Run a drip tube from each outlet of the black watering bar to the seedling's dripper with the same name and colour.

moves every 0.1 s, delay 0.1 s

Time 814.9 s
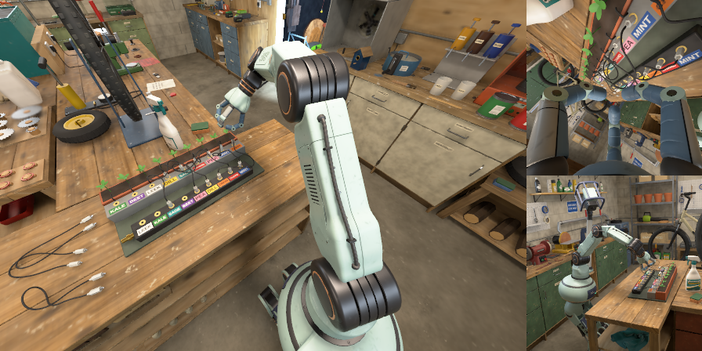C551 R462600394439573470561520424025t500480633i517510633m482510633e521535330

B500528500
B500530500
B500532500
B500534500
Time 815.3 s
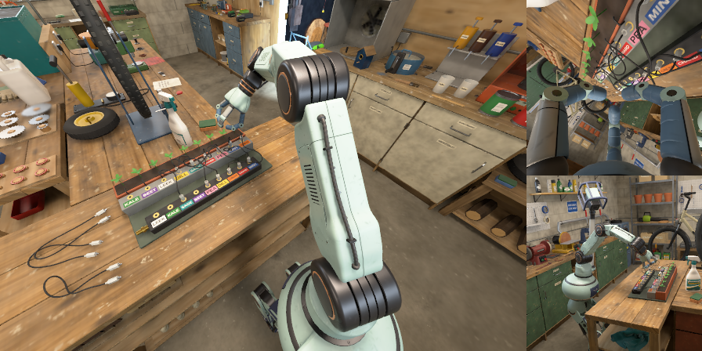C551 R462600394439573470561520424025t500480633i517510633m482510633e521535330

B500535500
B499536500
B499537500
B500538499
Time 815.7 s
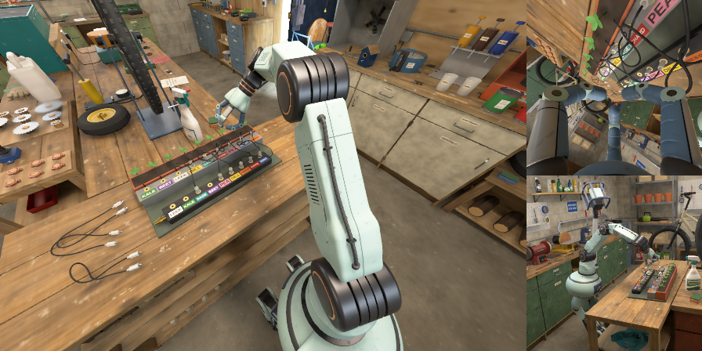C551 R462600394439573470561520424025t500480633i517510633m482510633e520535329

B500539499
B500540500
B500540500
B500539500
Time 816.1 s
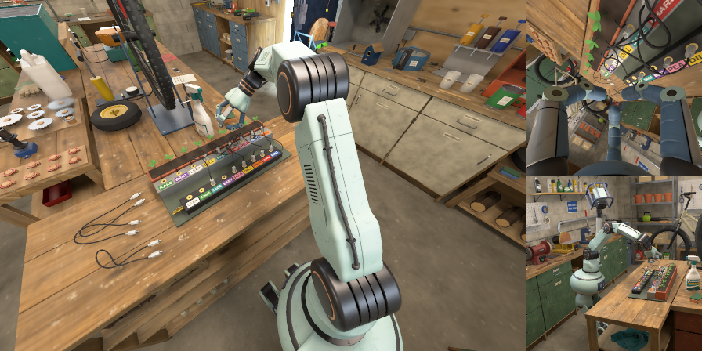C551 R462600394439573470561520424025t500480633i517510633m482510633e521535330

B500539500
B500539500
B500538500
B500537500
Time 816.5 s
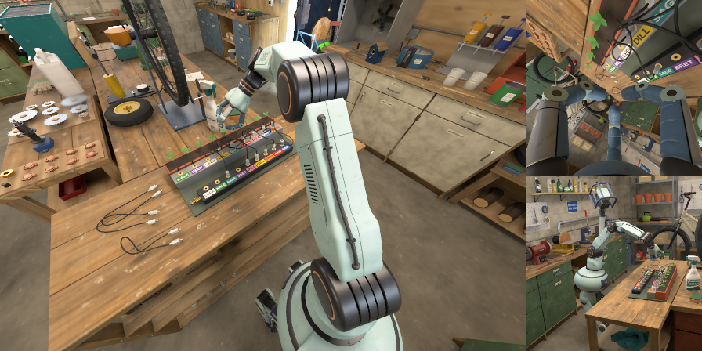C551 R462600394439573470561520424025t500480633i517510633m482510633e521535330

B500535500
B500534500
B500533500
B500532500
